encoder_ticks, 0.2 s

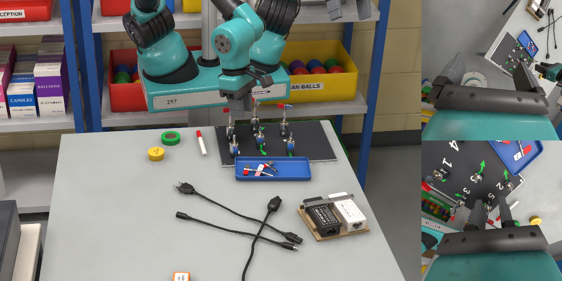R joints -24 36 102 -23 43 -4, 623 -53 120, 12 11 -99, 70 -72 1, 28. L joints -15 -4 131 -56 33 -105, 496 273 298, 59 3 -81, 33 -92 21, 94. Camera 2133 -446 1006, -83 17 -53, 21 98 0
1771,2457,3209,1790,2539,1997,28,1876,2007,3534,1409,2421,856,94

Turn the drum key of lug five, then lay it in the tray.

1761,2444,3218,1791,2602,1770,28,1876,2007,3534,1409,2421,857,94
